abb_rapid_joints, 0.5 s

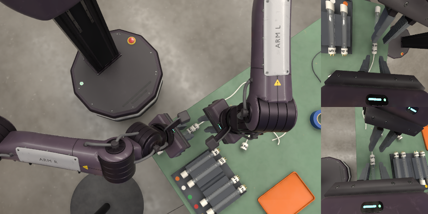R joints 30 31 -46 96 -58 -30 27, 501 -22 61, 27 50 -82, 96 -16 22, 27. L joints 79 10 -102 53 -74 18 36, 524 37 58, -24 -22 -94, -96 16 21, 26. Torso joints 778. Camera 486 -112 785, -12 12 -99, 68 73 0
T_ROB_R: MoveAbsJ [30.3,31.4,-45.7,95.6,-58.2,-30.4,26.9], vmax, fine, tool0;
T_ROB_R: g_MoveTo 26.5;
T_ROB_L: MoveAbsJ [79.0,10.4,-101.6,53.5,-73.7,18.3,36.1], vmax, fine, tool0;
T_ROB_L: g_MoveTo 26.3;
Set_torso [778.0];

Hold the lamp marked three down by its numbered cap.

T_ROB_R: MoveAbsJ [32.9,35.9,-40.7,102.2,-67.8,-27.5,35.1], vmax, fine, tool0;
T_ROB_L: MoveAbsJ [89.0,17.0,-108.9,64.9,-71.3,26.4,41.5], vmax, fine, tool0;
Set_torso [779.2];
